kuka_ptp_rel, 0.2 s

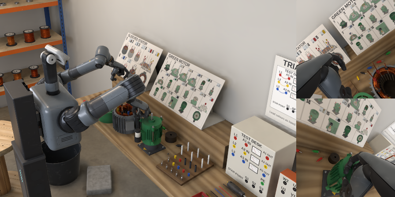R joints 118 50 -113 127 73 -76 132, 515 -56 184, -1 -1 -100, 86 -51 0, 5, tips 17 31 108, 25 61 109, 6 44 73, -13 40 66. L joints 34 62 -12 128 53 -100 52, 546 260 289, -1 0 -100, -99 -11 1, 28, tips 17 -16 108, 27 -78 109, 6 -44 75, -13 -40 66. Torso joints 610. Base. Camera -402 -1595 1292, 46 74 -48, 85 -53 0

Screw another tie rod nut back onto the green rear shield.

R: PTP_REL {A1 -1.12, A2 7.66, A3 -3.17, A4 3.82, A5 -11.77, A6 12.42, A7 -17.27}
R: GRIP(4.4)
R: SET_middle({middle_x 0.0, middle_y 0.0, middle_z 1.2})
L: GRIP(28.6)
